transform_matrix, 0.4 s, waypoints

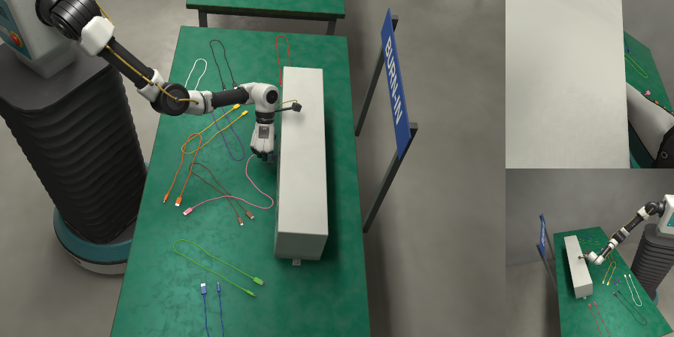R 283 -641 40, 6 -12 -99, -88 -48 0, 0, tips 18 34 106, 21 54 108, 7 45 63, -10 43 56, -22 42 51. Base. Camera -530 -1156 1344, 47 34 -82, 62 -78 3
matrix: 0.474 -0.878 0.065 0.283 -0.871 -0.478 -0.115 -0.641 0.132 -0.002 -0.991 0.040; gripper: 0.000; thumb: 0.018 0.034 0.106; index: 0.021 0.054 0.108; middle: 0.007 0.045 0.063; ring: -0.010 0.043 0.056; little: -0.022 0.042 0.051
base: 0.000 0.000 0.000

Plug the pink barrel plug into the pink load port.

matrix: 0.516 -0.851 0.093 0.286 -0.840 -0.525 -0.140 -0.645 0.168 -0.006 -0.986 0.040; thumb: 0.020 0.046 0.100; index: 0.023 0.040 0.098
